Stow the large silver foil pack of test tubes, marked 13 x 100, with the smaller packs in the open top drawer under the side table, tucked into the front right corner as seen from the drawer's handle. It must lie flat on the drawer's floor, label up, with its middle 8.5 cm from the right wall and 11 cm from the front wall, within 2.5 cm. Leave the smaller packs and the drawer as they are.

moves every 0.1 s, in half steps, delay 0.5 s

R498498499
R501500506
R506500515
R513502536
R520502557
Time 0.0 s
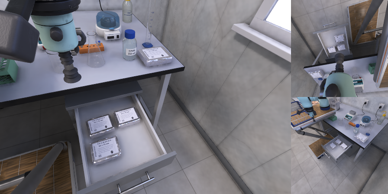C546 R475539295500600500409500460040e410430328

R527504576
R530506589
R534506597
R534506597
R534508595
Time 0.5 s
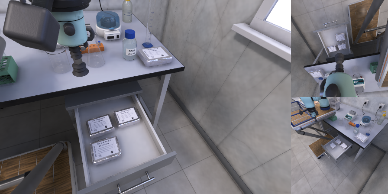C546 R477539299500600500409500459040e411431330

R534510597
R532510597
R534512595
R534512595
R534516595
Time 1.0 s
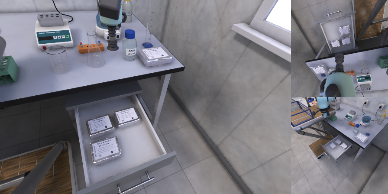C546 R487541327500600500409500459040e415433342

R534518595
R534520595
R533524593
R533526591
R533530591
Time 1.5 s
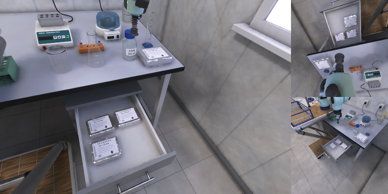C546 R497545354500600500409500460040e420439355

R530534589
R530540589
R532544587
R530550581
R527556578
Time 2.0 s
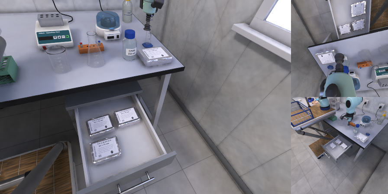C546 R506552381500600500409500460040e427450368

R526564574
R525570568
R521572561
R518574549
R513568538
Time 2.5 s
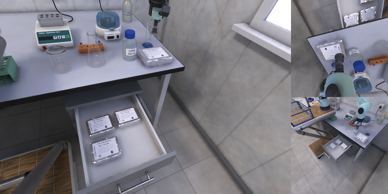C546 R515565405500600500409500459040e435469381

R509556527
R506540515
R502524508
R500510502
hold
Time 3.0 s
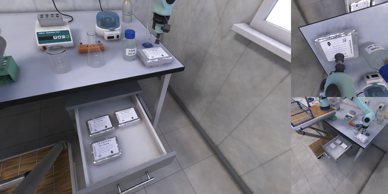C546 R521585423500600500409499459040e439498391

R500498498
hold
R498498499
R498502499
R495512497
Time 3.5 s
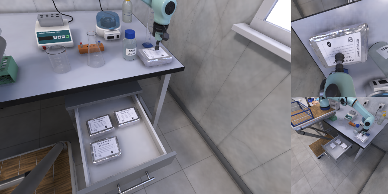C546 R523594426500600500409500459040e439514393

R495520497
R496522499
R496520499
R498516499
R497512497
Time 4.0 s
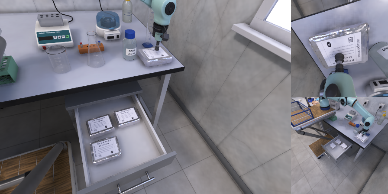C546 R523594427500600500409500459040e439514393

R498506499
R498504499
R498502499
hold
R497500497500500500460
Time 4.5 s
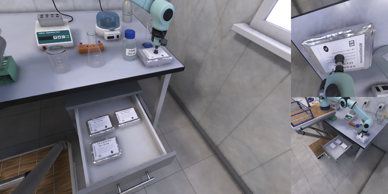C546 R522601427500600500409500459040e439519394

hold
hold
R498502499
hold
hold
hold
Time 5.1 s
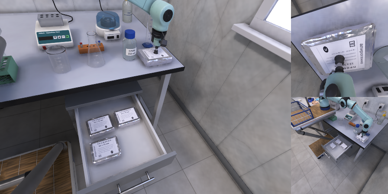C546 R522601427500600500409500459040e439520394

hold
R499490496
R500478492
R506462476
R512456458
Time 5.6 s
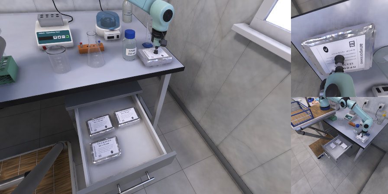C546 R522601427500600500409500459000e439521394

R516456432
R518466413
R517478401
R512490398
R507496395
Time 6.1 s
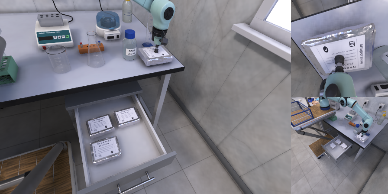C546 R522599425500600500409500459000e440515392

R499504397
R492512399
R484516401
R478524402
R473530406
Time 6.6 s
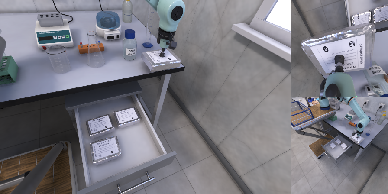C546 R527591401500600500409500459000e445500380

R468540411
R465550418
R466560428
R466568436
R468576444
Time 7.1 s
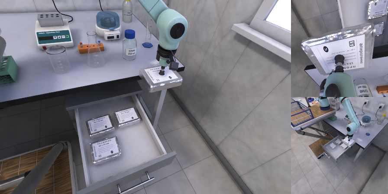C546 R525595376500600500409500459000e448492366

R472582451
R475588459
R479590466
R481592474
R485590479
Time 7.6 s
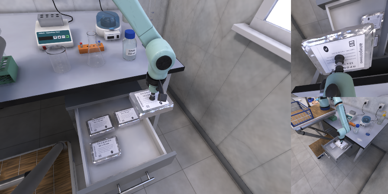C546 R516612352500600500409500459000e450495356

R488578484
R491560490
R494540493
R497524497
hold
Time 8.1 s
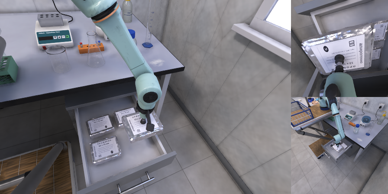C546 R509638341500600500409500459000e453513350

hold
R500496500
hold
R498498499
R498506499
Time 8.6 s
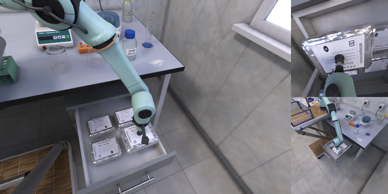C546 R507653339500600500409500459000e452529348

R498518499
R500536498
R500550498
R500552498
R498544499
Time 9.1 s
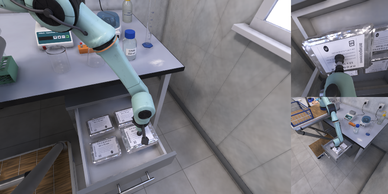C546 R507654339500600500409500459000e452529348

R500534500
R500526500
R500518498
R500510498
hold
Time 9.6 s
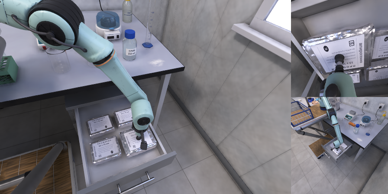C546 R507665338500600500409500459000e449542347

hold
hold
R498500500500502500530
R498498500
hold
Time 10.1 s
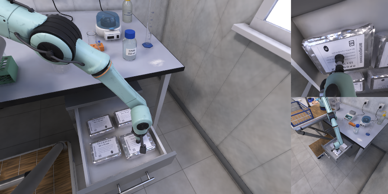C546 R507673338500600500409500459000e445552346

R500494500
R500484498
R500472498
R501450494
R503428489
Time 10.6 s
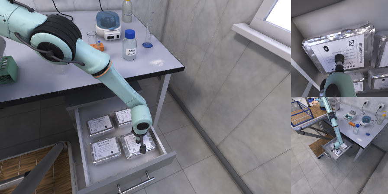C546 R507672339500600500408500460040e445552347

R507410480
R511402469e517406486
R518402456e511416477
R522408449e506428468
R522422447e502446465
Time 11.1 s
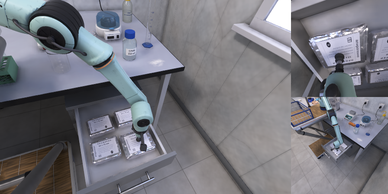C546 R508664338500600500408500460040e449543347

R519438452e500462467
R514458464e498478476
R508476475e499490486
R503488489e501498494
Re500500498
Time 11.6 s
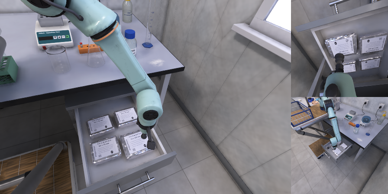C546 R512639327501600500408500460040e453518341

hold
hold
hold
hold
hold
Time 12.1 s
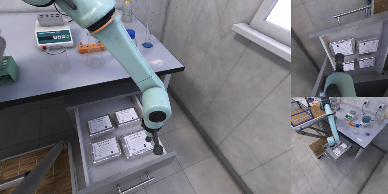C546 R515631320500600500408500460040e453512335

R498496499
hold
R500498498
hold
hold
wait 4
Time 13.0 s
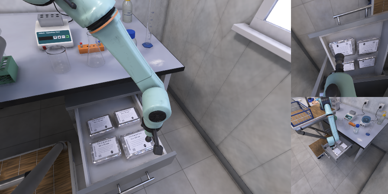C546 R515631320500600500408500460040e453512335

hold
hold
hold
hold
hold
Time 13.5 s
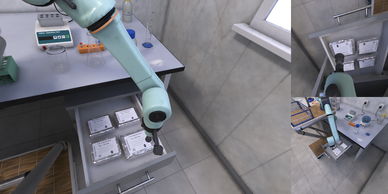C546 R515631320500600500408500460040e453512335

hold
hold
hold
hold
hold
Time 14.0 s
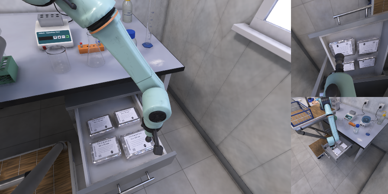C546 R515631320500600500408500460040e453512335

done
